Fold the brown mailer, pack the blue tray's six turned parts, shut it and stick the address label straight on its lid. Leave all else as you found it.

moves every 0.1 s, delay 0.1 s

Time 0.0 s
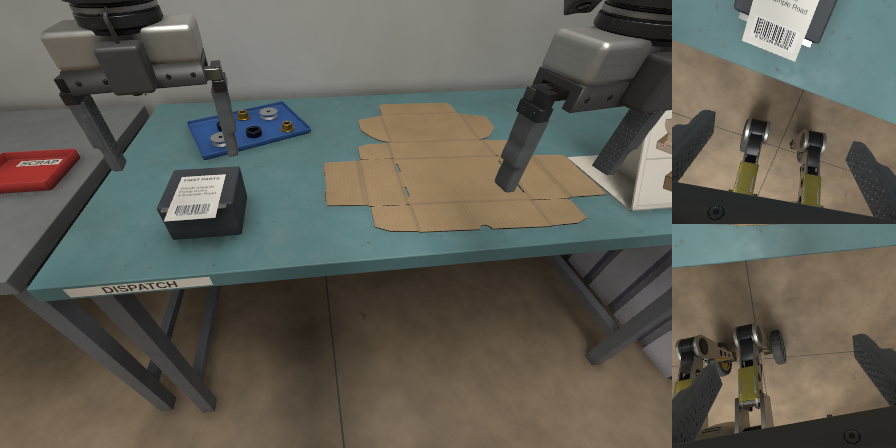C544 R558549315500600500597500523110e613494268 L457549327500600500597500523110e406505276 E486544

hold
B500500495
B500500483
B500500467
R501500500 L501500500 B500500452
R501500499 B500500441
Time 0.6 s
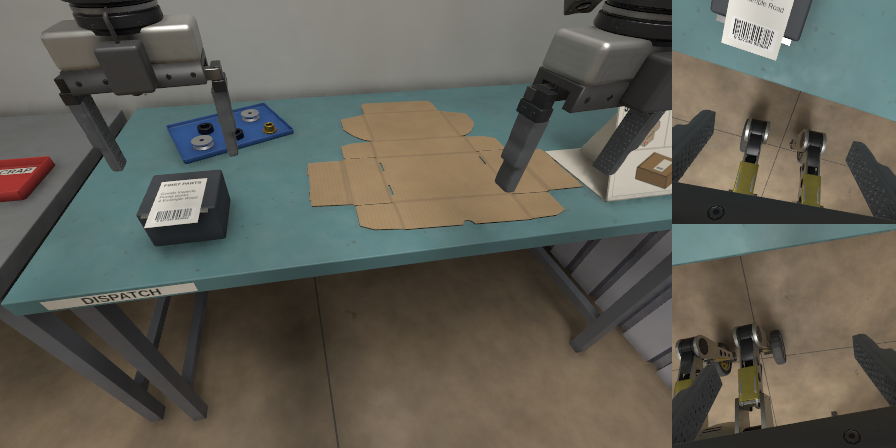C544 R558549315500600500597500523110e613494268 L457549327500600500597500523110e406505276 E486544

R501500499 L501500500 B500500435
B500500434
B500500437
B500500445
B500500456
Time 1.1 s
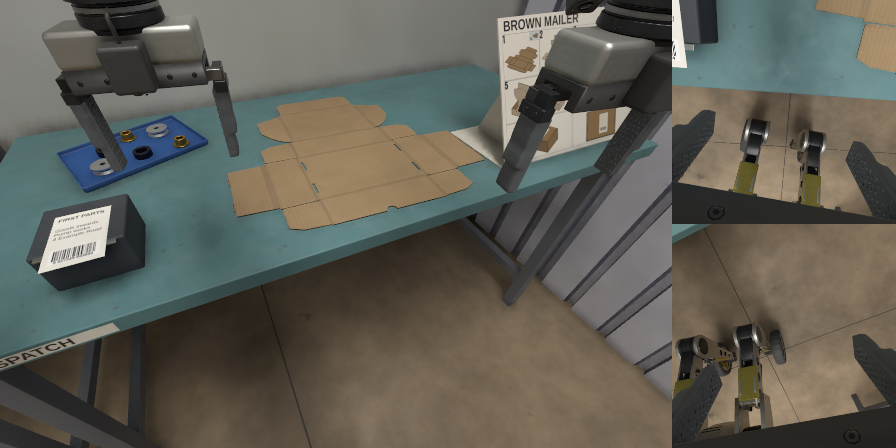C544 R558549315500600500597500523110e613494268 L457549327500600500597500523110e406505276 E486544

B500500471
R499500501 B500500488
L499500500 B506500499
B516500501
B529500500
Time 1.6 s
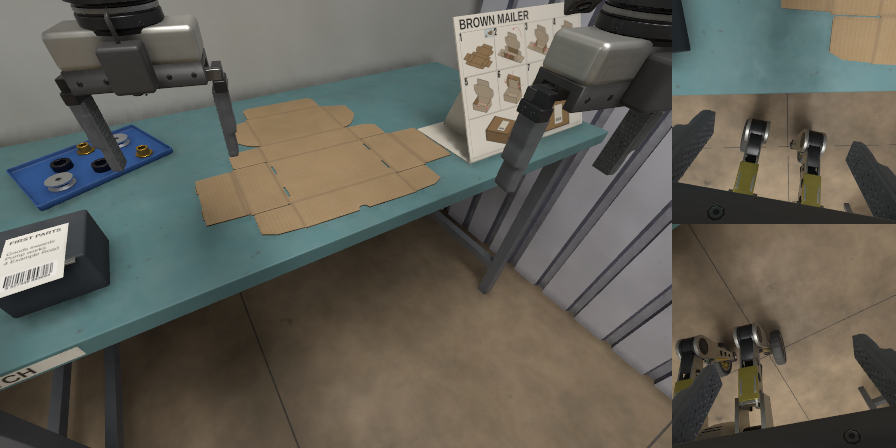C544 R558548315500600500597500523110e613494269 L457549327500600500597500523110e406505277 E486544

B541500500
B550500500
B556500499
B561500499
B563500500
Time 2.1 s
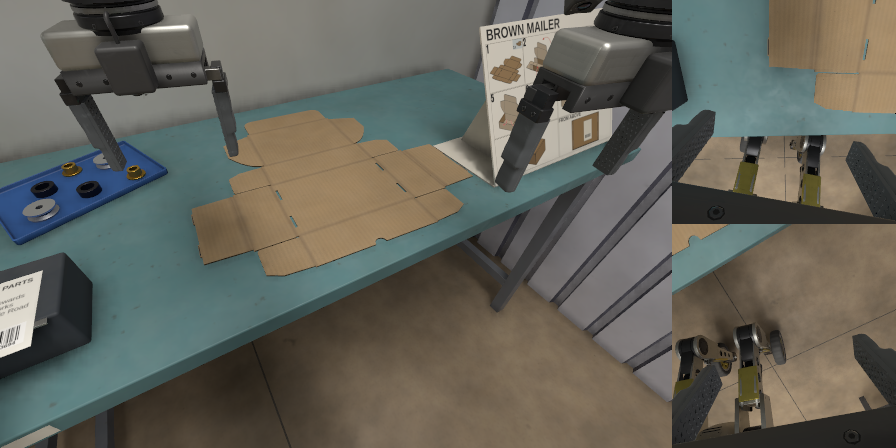C544 R558549315500600500597500523110e613494268 L457549327500600500597500523110e406505276 E486544

B562500500
B558500500
B552500499
B543500499
B533500500
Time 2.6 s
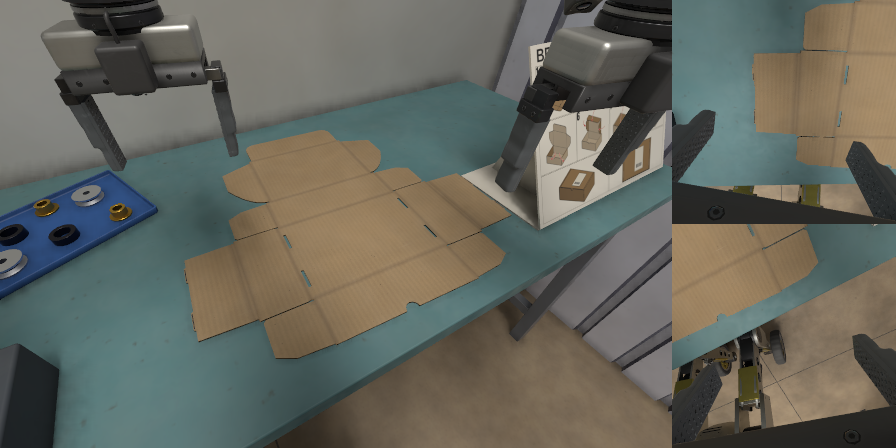C544 R558549315500600500597500523110e613494268 L457549326500600500597500523110e406505276 E486544

B522500500
B510500500
L500499499
hold
hold
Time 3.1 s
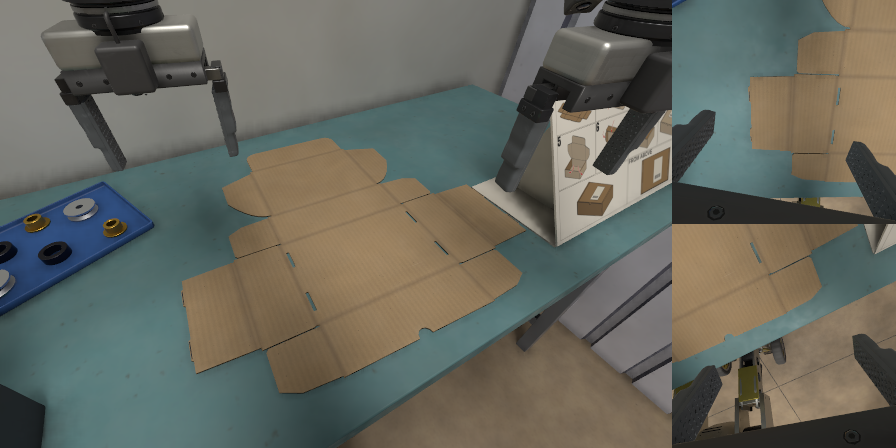C544 R558549315500600500597500523110e613494269 L457549327500600500597500523110e406505276 E486544

hold
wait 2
E506500
E527498
E557496
E582494
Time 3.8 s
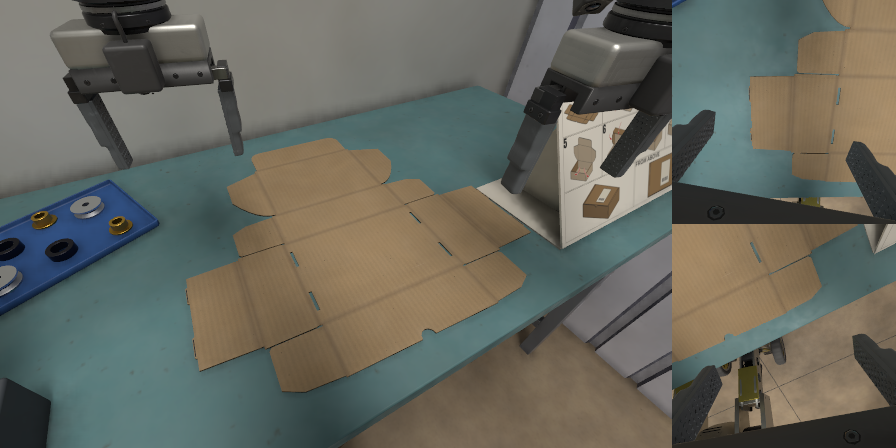C543 R563549311500600500599500517110e615494261 L463549329500600500599500517110e409505282 E489544

E590494
E576495
E547497
hold
hold
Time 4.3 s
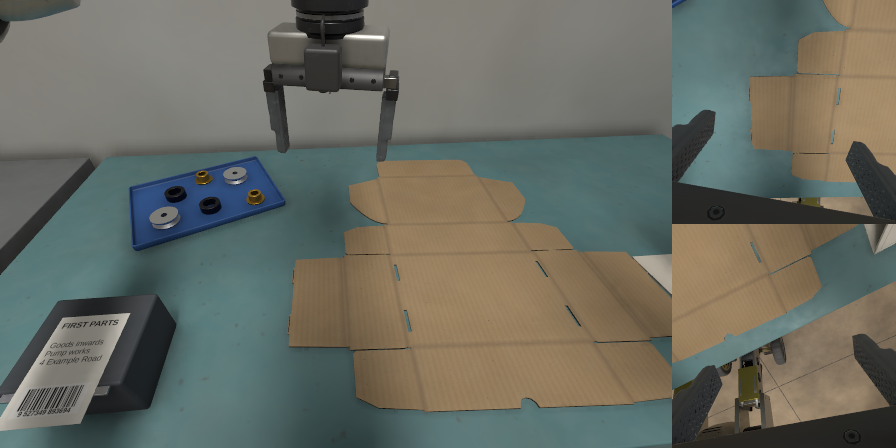C542 R589549281500600500598500478110e618494215 L503550335500600500598500479110e436505312 E512542

hold
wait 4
R501500500
R503500499501501500500
R505499499501503501500
R508499498501504501500e501503493
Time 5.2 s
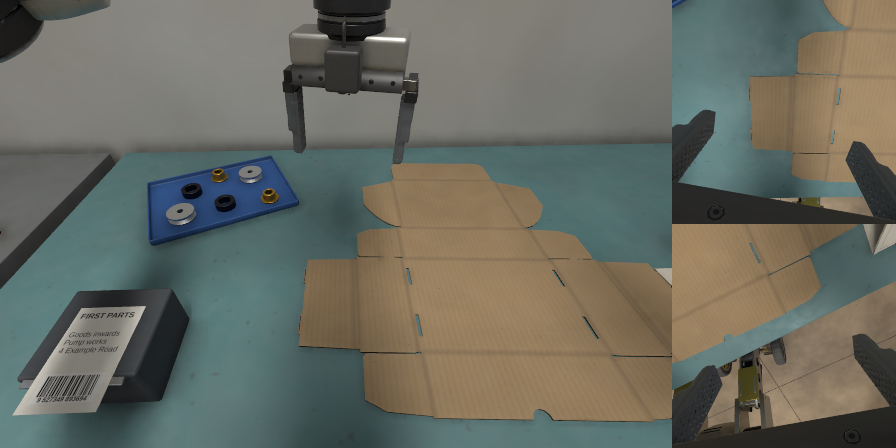C542 R591549280500600501597501476110e619496212 L505550335500600500597500477110e437505313 E512542

R510499497502505501500e502505490
R511499497502506502500e504509488
R513500496502507503500e504511488
R514500496503507503500e504514486
R514501496503508503500e505516486
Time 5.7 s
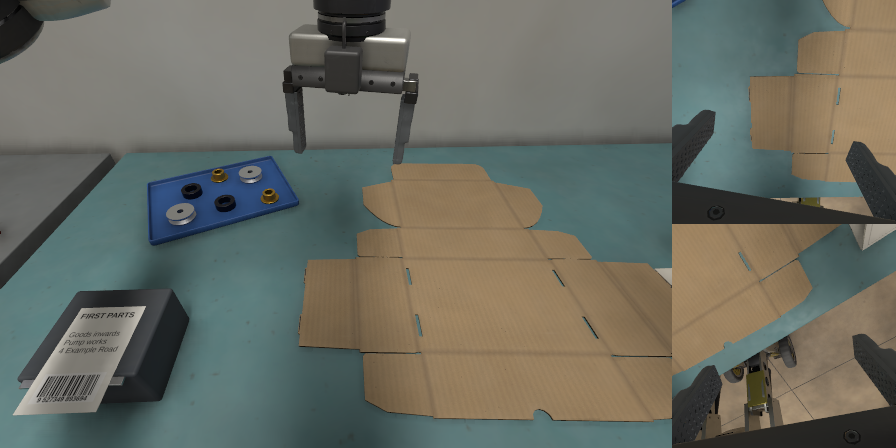C542 R597549278496600505594506465110e621501205 L505550335500600500597500477110e437506313 E512542

R514503496503508504500e505518488
R513504496503507505500e506521488
R511506497502507505500e506522491
R510507499502507506500e506523494
R508509500502506506500e506525496
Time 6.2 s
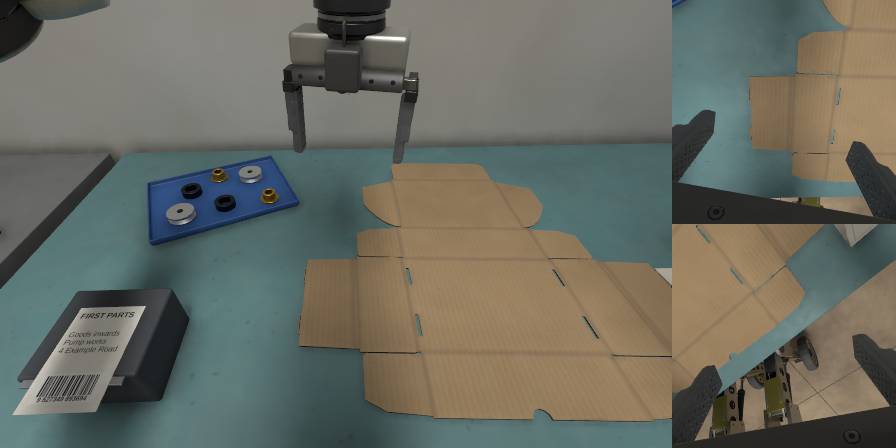C542 R604551276488599511587516453110e624513200 L505550335500600500597500477110e437505313 E512542

R505510502502504506500e506526500
R501510505501503506500e506526504
R498510508501502506500e506526509
R496510510501501505500e506524512
R493509512500500504500
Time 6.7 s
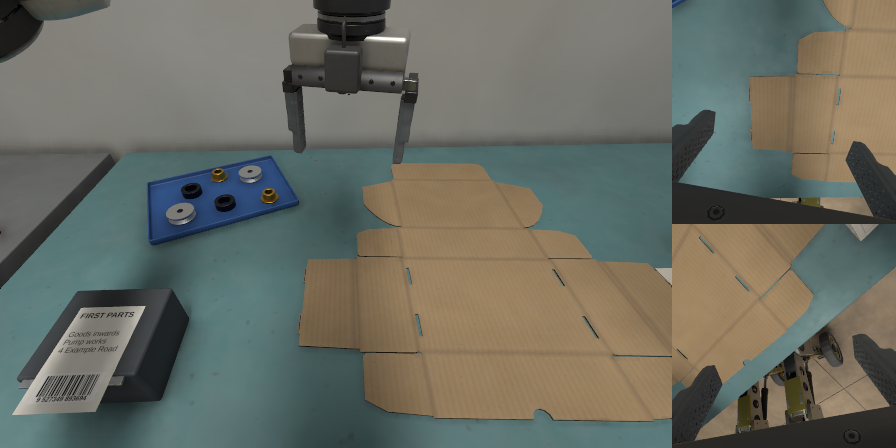C542 R605556279477596516581528448110e627527203 L505550335500600500597500477110e437505313 E512542

R491508514500498503500e504520520
R489506516500497502500e503516522 Le500500500
R488504517499496501500e503512525
R486501518499495499500e502507528 Le500499499
R486500517499495498500e501502527
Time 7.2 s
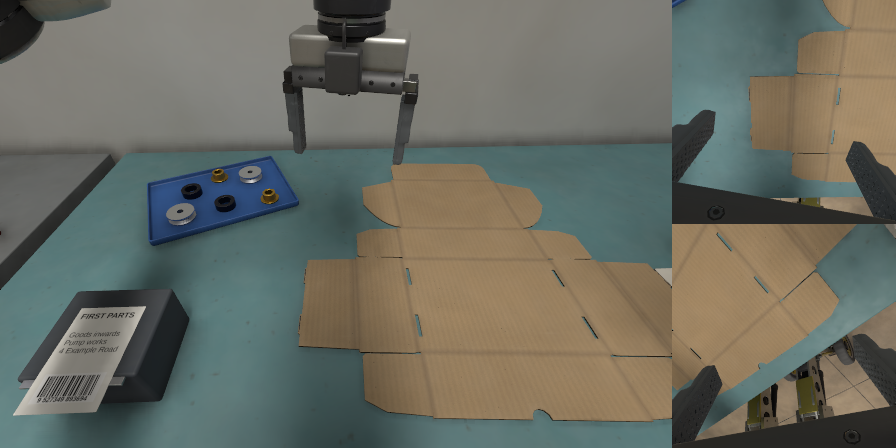C542 R599560287472595513582531452110e629536216 L505550335500600500597500477110e437505313 E512542

R488498516500496496500e500500526
R488497516499496495500e499496526
R489495515499496494500e498492524 Le501499500
R490494513500496494500e497490522
R491493512500497493500e497490520 Le500503501
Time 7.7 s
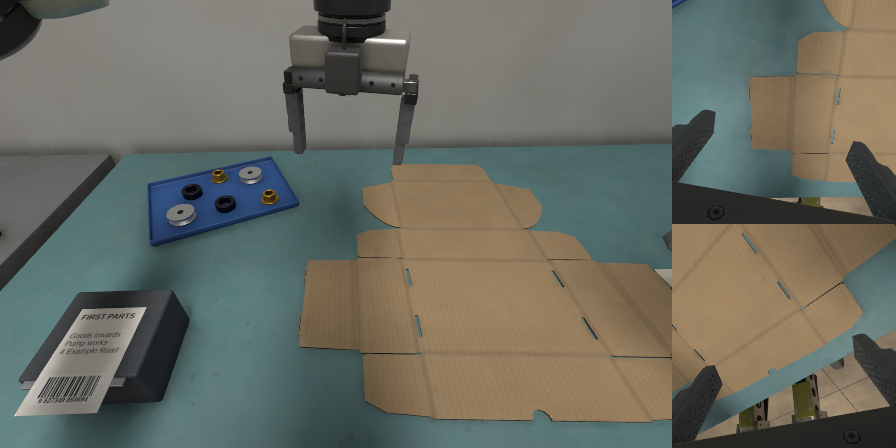C542 R593558296480597510588522459110e628533230 L505550335500600500597500477110e437505312 E512542

R493493511500497493500e496486517
R495493509500497493500e496488515
R496492508500498493500e496488513
R497493507500499493500e496487511
R497494505500499494500e496490510
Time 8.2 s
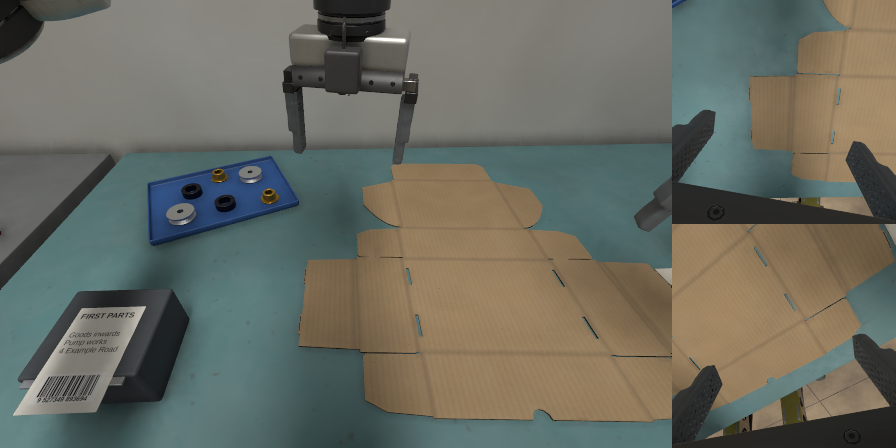C542 R590554301494599509592509463110e626525238 L505550335500600500597500477110e437505313 E512542

R498495504500499496500e497492507
R500496503500500497500e498494504
R500497502501500497500e498495503
hold
hold
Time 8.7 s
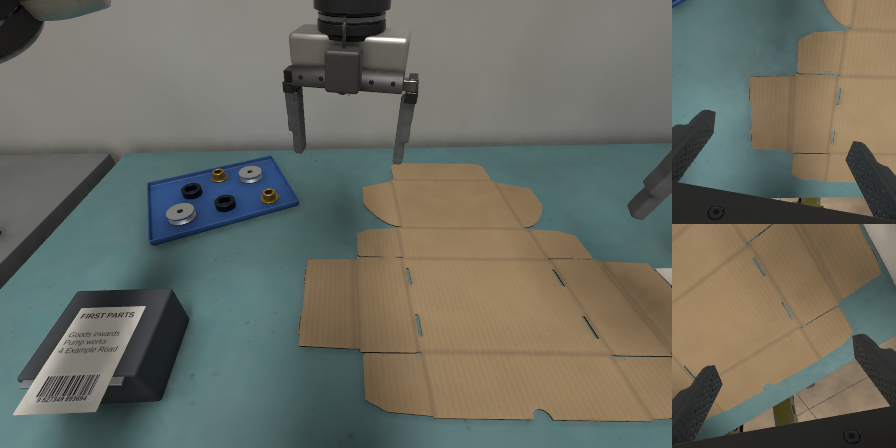C542 R589552303500600509593503464110e625522241 L505550335500600500597500477110e437505313 E512542

R500500500
hold
hold
L522518502500501500460
L545537505500502500460
L552546506500502500460
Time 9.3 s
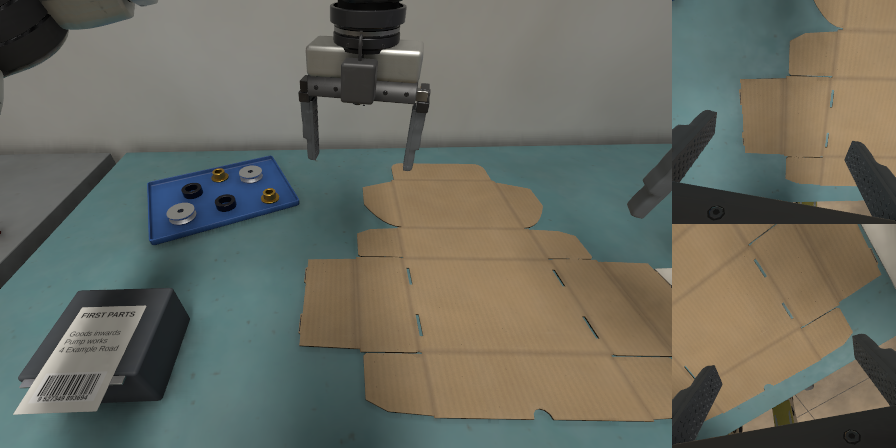C542 R589552303500600509593503464110e625522241 L515557336500600500597500476077e446509315 E512542

L549547506500502500460e548522503
L544550507500502500460e547525500
L541553509501502500462e544531497
L536556511e543536494
L530554511501501499500e538533490
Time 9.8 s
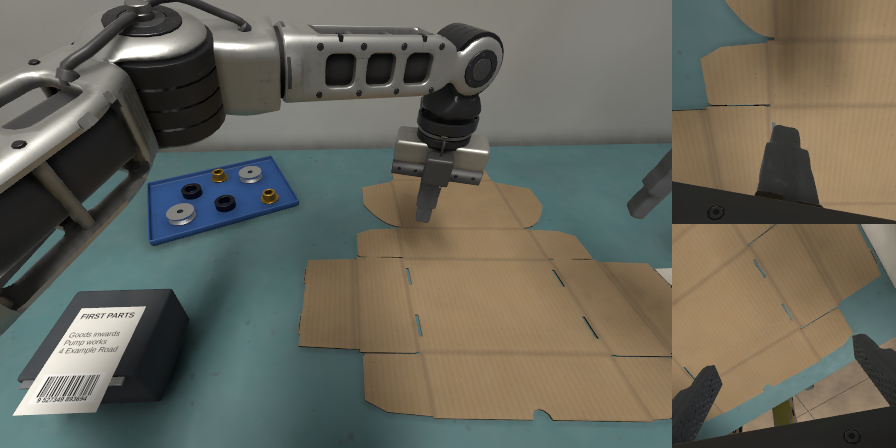C542 R589552303500600509593503464110e625522240 L538586340499600500596501473000e472525314 E512542

L518534507
L506511503
hold
hold
L503512498
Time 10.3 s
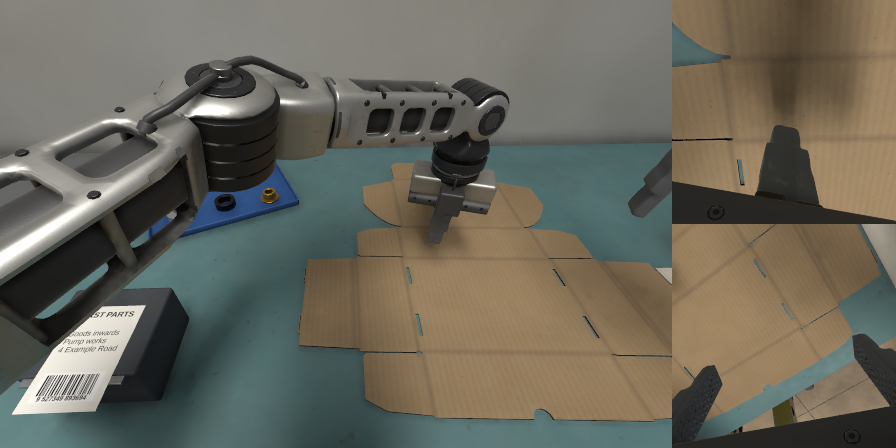C542 R589551303500600509593503464110e625522241 L543594342500600500596500472000e478530311 E512542

L506522495
L505521496
L501514499
L499509500
hold
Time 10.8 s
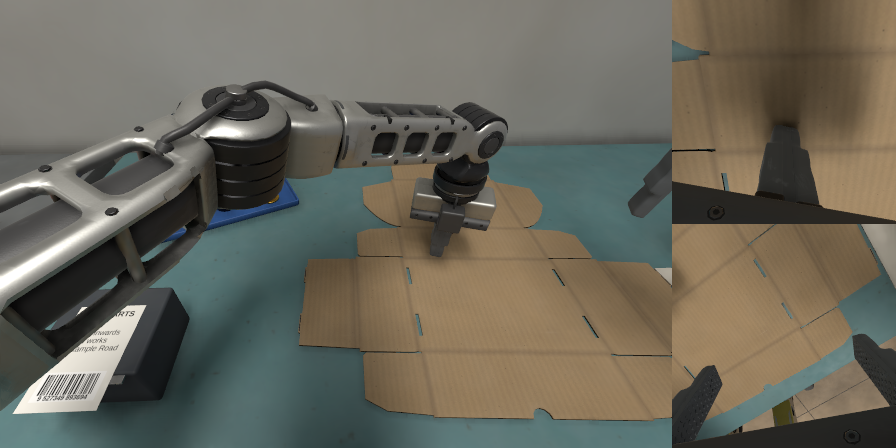C542 R589551303500600509593503464110e625522241 L545601341500600501596500472000e480534311 E512542

hold
hold
R499512522499496500460 L487508500
R498524542498493501460 L475507500
R497529549498491501460 L468507501499500501500
R497529548500490501480 L467506501
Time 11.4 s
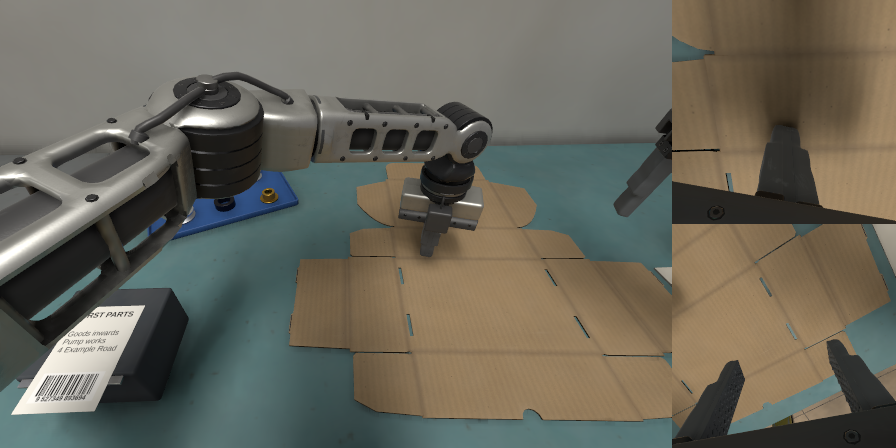C542 R589560317498600507596504472055e621524251 L537600341501600500596499472000e470533315 E512542

R498532545500490501500 L467505501e470495508
R498536542499490501500 L468504501500500499500e466493507
R498541538499490501500e481511527 L479505501502500489500
R499544534500491500500e481513525 L491505501504499478500
R499547529500492500500 L495505500504498473500
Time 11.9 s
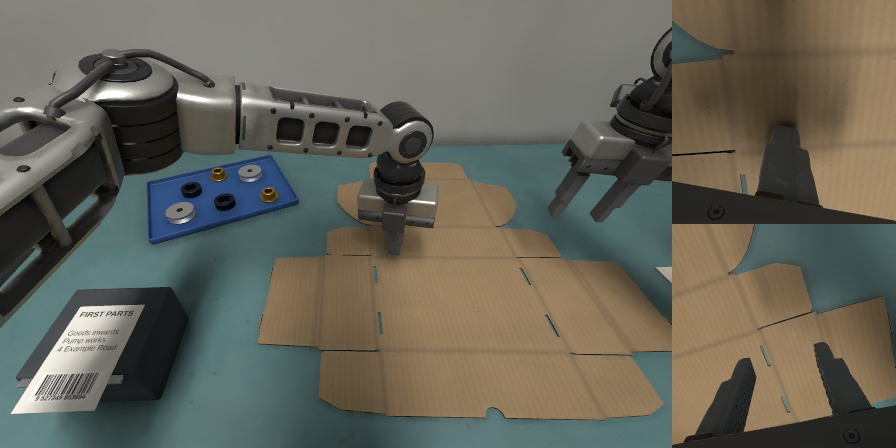C542 R588580339495600504599505490050e611531268 L526600342519598504594483472000e449531319 E512542

R500548523500492501500 L496505500504499475500
R500530514 L497506499502499485500
hold
hold
hold
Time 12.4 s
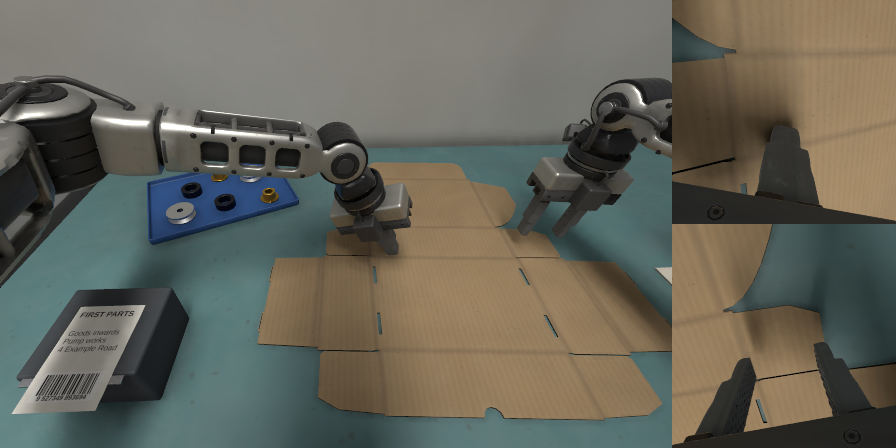C542 R588593345494600503600506497050e606537272 L526600342543590508588460472000e435535318 E512542

R509511500 L498506499500500501500
R517521500
R513521500
R504513500
R500506500
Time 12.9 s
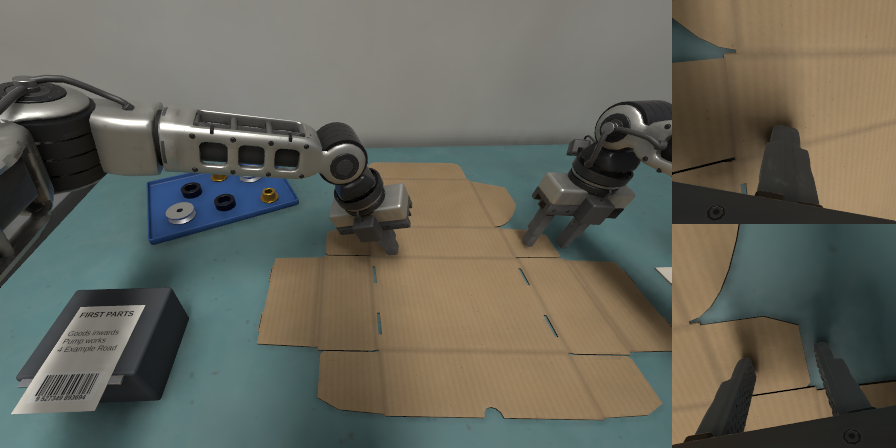C542 R593601344494600504600506497050e607540271 L526599341543590509587460472000e434535318 E512542

hold
hold
R496502501
R492502501
R489502501
R489502501
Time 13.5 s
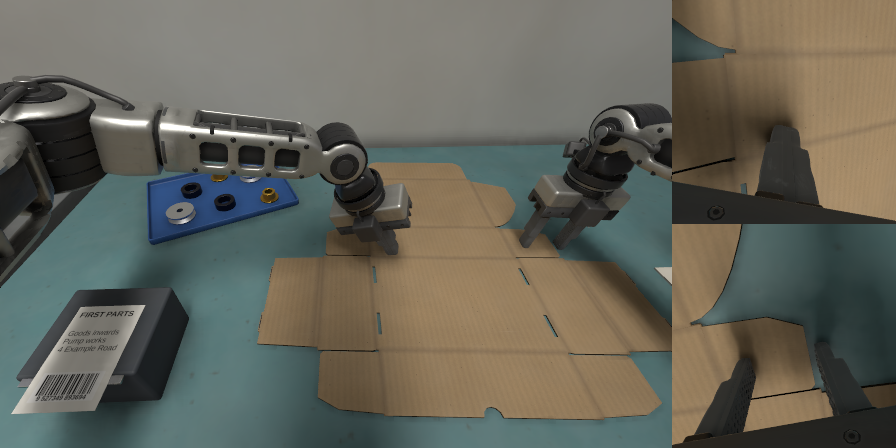C542 R591601345495600504600505497051e606540272 L526599342543590509587461472000e434535318 E512542

R492500500
R493497500501499501500
R493492501503499501500
R492488501505500502500
R491485501506500504500
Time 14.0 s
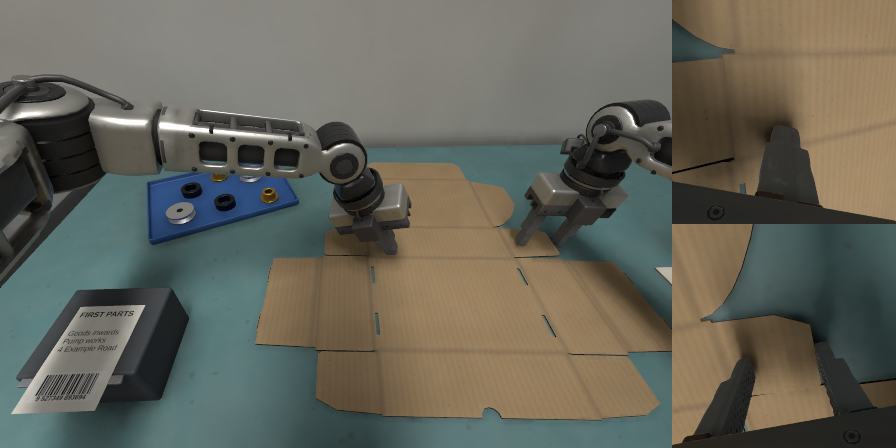C542 R589598345495600508600505497051e608539270 L526600341543590508588461472000e434535318 E512542

R489483501507500507500
R487482501508501512500 L500506500
R484482501507501517500
R480483501504500520500
R475485501502500520500
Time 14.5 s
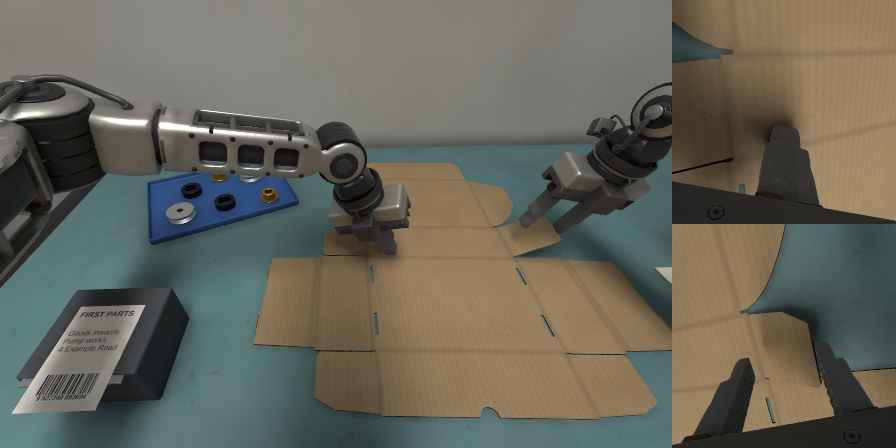C542 R585587345475595521596526497052e614538263 L525600342542590508588461472000e434535318 E512542

R467490501501500517500
R461496500500499513500
R456506500499498509500
R456518500
R461532500497499501500
